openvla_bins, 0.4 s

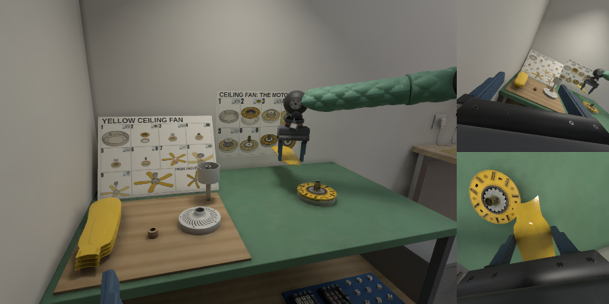R 239 22 955, -2 96 29, -100 -3 3, 72. L -166 142 216, -37 -35 86, 92 -26 28, 110. Base. Camera 416, 3 -96 -29

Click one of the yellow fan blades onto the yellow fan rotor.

154 151 156 128 128 129 132 128 128 128 128 128 128 255 128 128 128
